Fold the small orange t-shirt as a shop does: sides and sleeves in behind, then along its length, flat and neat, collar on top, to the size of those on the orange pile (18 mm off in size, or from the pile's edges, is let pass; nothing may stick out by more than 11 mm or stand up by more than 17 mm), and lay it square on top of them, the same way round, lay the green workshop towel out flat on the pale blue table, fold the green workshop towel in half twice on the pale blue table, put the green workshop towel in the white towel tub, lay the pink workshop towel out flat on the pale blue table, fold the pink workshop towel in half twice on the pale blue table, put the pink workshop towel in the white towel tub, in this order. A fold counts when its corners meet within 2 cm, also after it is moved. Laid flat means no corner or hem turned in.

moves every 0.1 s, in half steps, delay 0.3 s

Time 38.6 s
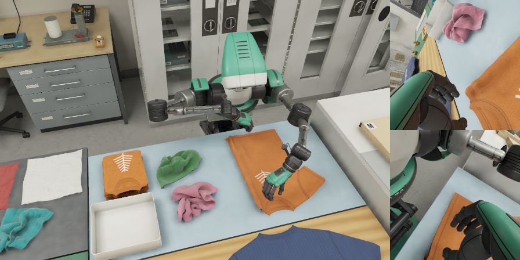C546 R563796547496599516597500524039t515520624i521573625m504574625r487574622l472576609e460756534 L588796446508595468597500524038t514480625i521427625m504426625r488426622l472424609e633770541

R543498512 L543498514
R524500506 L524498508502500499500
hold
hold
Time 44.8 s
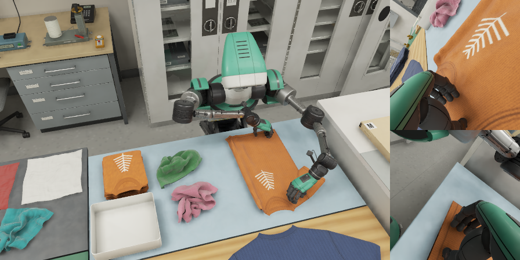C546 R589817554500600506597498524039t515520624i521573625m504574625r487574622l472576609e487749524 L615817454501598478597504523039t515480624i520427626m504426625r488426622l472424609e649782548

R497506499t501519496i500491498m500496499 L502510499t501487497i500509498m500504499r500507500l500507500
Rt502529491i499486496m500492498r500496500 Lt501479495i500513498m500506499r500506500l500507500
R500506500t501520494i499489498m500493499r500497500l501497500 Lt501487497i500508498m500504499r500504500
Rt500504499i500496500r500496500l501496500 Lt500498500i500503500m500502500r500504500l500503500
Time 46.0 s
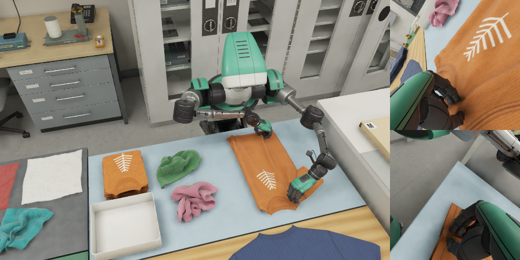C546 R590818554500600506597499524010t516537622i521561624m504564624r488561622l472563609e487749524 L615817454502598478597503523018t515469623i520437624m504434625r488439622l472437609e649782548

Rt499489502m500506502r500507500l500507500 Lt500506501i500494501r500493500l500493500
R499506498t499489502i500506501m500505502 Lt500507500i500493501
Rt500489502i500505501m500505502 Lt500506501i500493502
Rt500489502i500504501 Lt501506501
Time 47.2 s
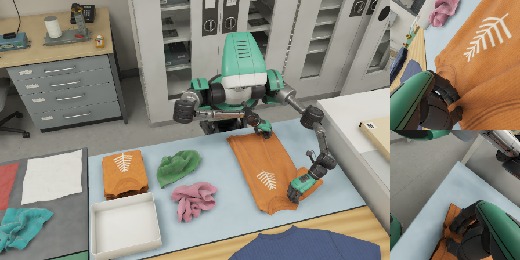C546 R589818553499600506597499524004t516543620i521561623m504564623r488563622l472566609e487749524 L615817454502598478597503523002t517456619i521441623m504438623r488437622l472435609e649782548

R500506500t500499501i500497500m500500501r500498500l500497500 Lt499503502i500502501m500500501r500503500l500502500
Rt500496502i500499500r500498500 L504510499t499505502i500500501l500502500
R499508498t499494503i500501501r500498500l500498500 Lt499505502r500502500l500502500
R497508499t499495503m500501502l500498500 Lt499504502r500502500l500502500
Rt500495502i500502501m500502502r500499500 Lt500503501i500499501
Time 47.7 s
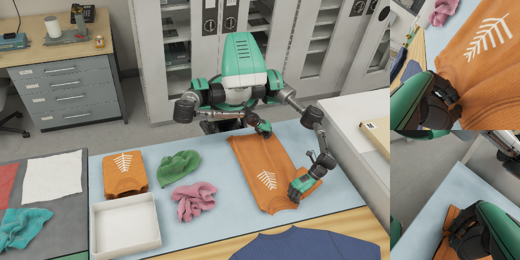C546 R590818554500600506597499524001t516544620i521559624m504560623r488560621l472562609e487749524 L615817454502598478597503523003t516458621i521441624m504439624r488441622l473439609e649782548

Rt500495501r500501500l501500500 Lt500503501i500498501r500499500l500499500
Rt499493502i500502501m500501501r500502500l501503500 Lt500504502m500500501r500496500l500497500
R499508498t500497501m500502501r500499500l500499500 Lt500501501r500500499l500500499
Rt500504500i500499500m500501501 Lt501494499i500501500m500501500r500502500l500502500
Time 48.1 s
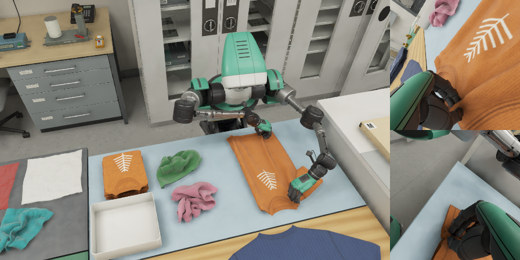C546 R589818554500600506597499524005t516540622i521560624m504560624r488558621l472560609e487749524 L615817454502598478597503523007t515463623i520441624m504439625r488443622l472441609e649782548

R499508498t501510497i500496499m500499500 Lt501489496i500504499m500504498r500503500l500503500
R499506498t501513496i500494498m500498500 L504510499i500505499r500502500
Rt502520490i499488495m500494498r500499500 Lt502483492i500510497m500506498
R500506500t504527484i499483493m500492497l500499500 Lt504472485i500516494m501508497
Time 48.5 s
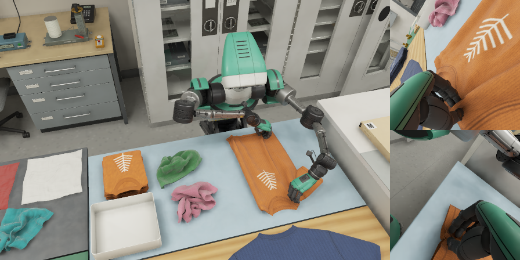C546 R589818554500600506597499524004t516541623i521560625m504560624r488558621l472560609e487749524 L615817454502598478597503523005t516461623i520441624m504439625r488443622l472441609e649782548

Rt504527484r500499500 Lt504471484i499517493
Lm501508497r500501500l500501500
R499508498i499482493m500493498r500499500l500499500 Lt504471483i499518492r500502500l500502500
L504510499t504470483i501519492m500508496
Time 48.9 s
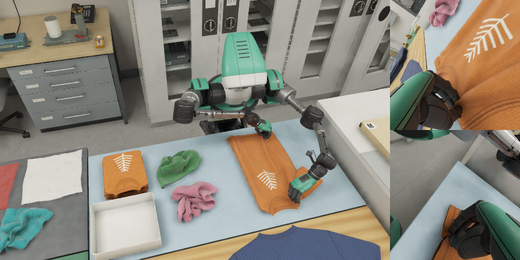C546 R589818554500600506597499524000t515546621i521559624m504558623r488557621l472559609e487749524 L615817454502598478597503523000t517457622i521442624m504443624r488444621l472442609e649782548

Rt505525486r500499500 Lm500508496
Rm501492497r500499500l501499500
Ri496484493m501491497r500498500 Lt502470483m500509496r500501500l500501500
Rl500498500 Lt502470483
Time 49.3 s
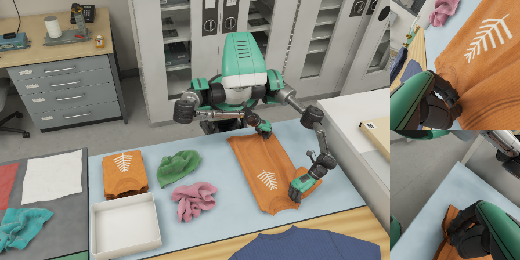C546 R590818554500600506597499524000t515551619i523556624m504558624r488556621l472558609e487749524 L615817454502597478597503523000t517457622i523442624m505443624r488446621l472444609e649782548

R500508500t505522487
Ri499483492
hold
Rm501490496r500499500
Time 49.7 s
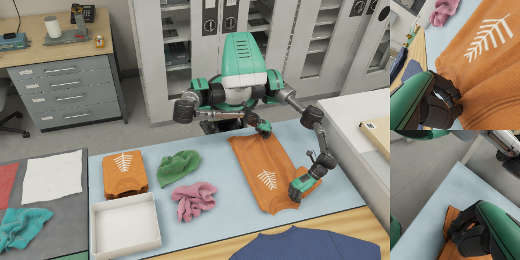C546 R589818554500600506597499524000t514552619i521556624m503558624r488554621l472556609e487749524 L615817454502598478597503523000t518457622i525442624m504443624r488447621l472445609e649782548

Ri496485493
hold
hold
R499508498
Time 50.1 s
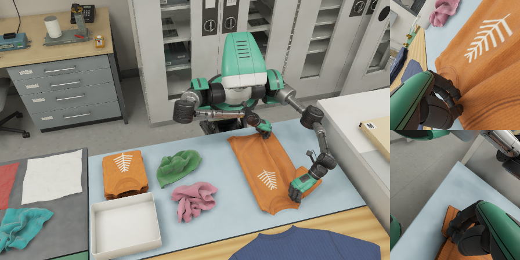C546 R589818554500600506597499524000t515554618i524554624m503558624r488554622l472555609e487749524 L615817454502598478597503523000t518457622i525442624m504443624r488447621l472445609e649782548

R499506498
R495502498 L500508500
R492496496503500501500 L497502499499500496500
R488488496503498503500 L492496496
R486480497505498502500 L488486496497500497500
R484474497505500502500 L484478497497500497500i495519492
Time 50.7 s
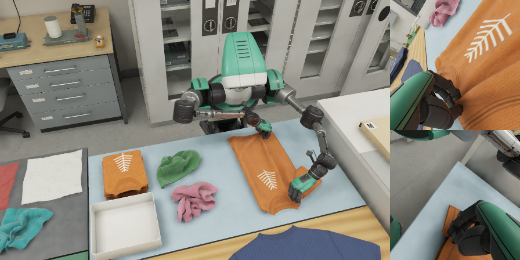C546 R589818554500600506597499524000t515554618i522555624m503558624r488554622l472555609e486750524 L615817454502598478597503523000t518457622i525442624m504443624r488447621l472445609e649782548

R482472496505500502500 L482474498494498496500t502470483
R482472496505500502500 L482474496
R481472494505500502500 L483474495497500497500i497520491m500509496r500501500
R481474494505500502500 L481474494497500497500l500501500
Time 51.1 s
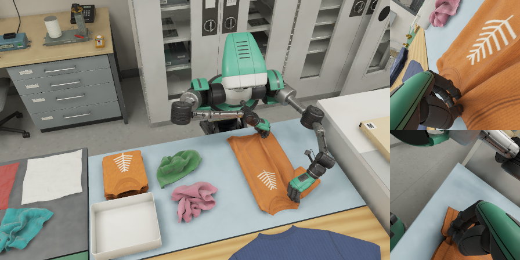C546 R586814553498600509597500524000t514555618i522555624m503558625r488554622l472555609e482751524 L612814453504597476597501523000t518456622i524442625m504444624r488447621l472445609e649780547

R481474494505500502500e477498508 L480476497494500496500t503470482
R480474497505500502500 L480476497i495520492
R479472495505500502500 L482476496495500498500
R479474495505500502500 L479476495496500500500t502469483
